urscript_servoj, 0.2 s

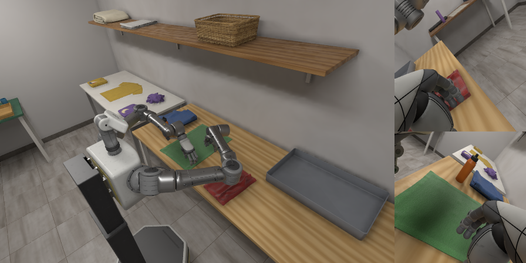R joints 68 47 -60 99 95 -58 -23, 653 -57 136, 0 3 -100, 13 99 3, 67, tips 12 10 134, 25 92 135, 7 92 135, -12 93 131. L joints 74 47 -74 128 84 -48 -3, 465 -31 137, -1 -4 -100, 14 99 -4, 67, tips 12 -9 134, 25 -92 135, 7 -92 135, -12 -93 132. Torso joints 692. Base. Camera -165 -903 1131, 52 62 -58, 72 -69 -9
servoj([1.1849, 0.8187, -1.0539, 1.7332, 1.6600, -1.0181, -0.3946]) # right
rq_move(91) # right
set_thumb([0.012, 0.010, 0.134]) # right
set_index([0.025, 0.092, 0.135]) # right
set_middle([0.007, 0.092, 0.135]) # right
set_ring([-0.012, 0.093, 0.131]) # right
servoj([1.2863, 0.8191, -1.2899, 2.2359, 1.4632, -0.8435, -0.0603]) # left
rq_move(90) # left
set_thumb([0.012, -0.009, 0.134]) # left
set_index([0.025, -0.092, 0.135]) # left
set_middle([0.007, -0.092, 0.135]) # left
set_ring([-0.012, -0.093, 0.132]) # left
set_torso([0.692])
set_base([0.000, 0.000, 0.0000])

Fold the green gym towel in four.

servoj([1.1835, 0.8203, -1.0527, 1.7335, 1.6617, -1.0175, -0.3969]) # right
rq_move(90) # right
set_middle([0.007, 0.093, 0.135]) # right
set_ring([-0.012, 0.092, 0.131]) # right
servoj([1.2876, 0.8164, -1.2906, 2.2346, 1.4622, -0.8450, -0.0582]) # left
set_thumb([0.011, -0.009, 0.134]) # left
set_middle([0.007, -0.093, 0.135]) # left
set_base([-0.001, 0.038, -0.0027])
